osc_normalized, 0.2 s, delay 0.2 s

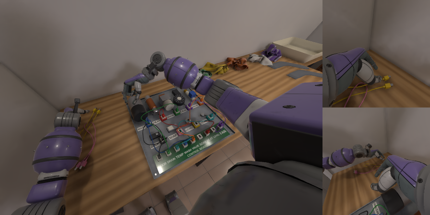R 475 -71 1041, -50 47 -73, 68 73 0, 12, tips 15 28 124, 15 66 125, 6 44 74, -10 40 66. L 647 175 920, 55 -40 -73, -59 -81 0, 12, tips 15 -27 124, 15 -66 125, 6 -43 74, -10 -40 66. Base. Head -28 50. Camera 98 -36 1408, 57 -30 -77, -47 -88 0

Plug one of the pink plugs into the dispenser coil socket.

[0.000, 0.000, 0.000, 0.000, 0.000, 0.000, 0.74, 0.000, 0.000, 0.000, 0.000, 0.000, 0.000, 0.000, 0.000, 0.000, 0.000, 0.000, 0.000, 0.017, -0.002, -0.047, 0.000, 0.000, 0.000, 0.74, 0.000, 0.000, 0.000, 0.000, 0.000, 0.000, 0.000, 0.000, 0.000, 0.000, 0.000, 0.000, 0.000, 0.000, 0.000, 0.000, 0.000]
